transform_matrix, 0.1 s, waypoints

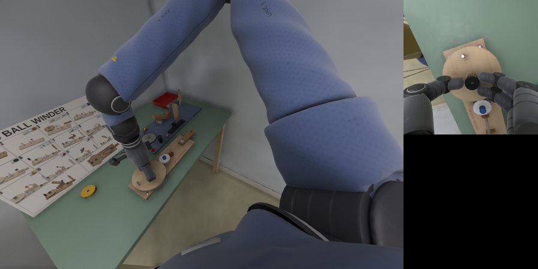R 494 31 67, -1 1 -100, 98 19 -1, 26, tips 0 -25 159, 15 24 160, -15 24 161. Base. Camera 129 -40 578, 63 -32 -70, -45 -89 0
matrix: -0.193 0.981 -0.014 0.494 0.981 0.193 0.007 0.031 0.010 -0.013 -1.000 0.067; gripper: 0.026; thumb: 0.000 -0.025 0.159; index: 0.015 0.024 0.160; middle: -0.015 0.024 0.161
base: 0.000 0.000 0.000

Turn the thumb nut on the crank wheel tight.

matrix: -0.150 0.989 -0.015 0.494 0.989 0.150 0.009 0.031 0.011 -0.014 -1.000 0.067; gripper: 0.017; thumb: 0.000 -0.021 0.159; index: 0.015 0.020 0.160; middle: -0.015 0.018 0.160
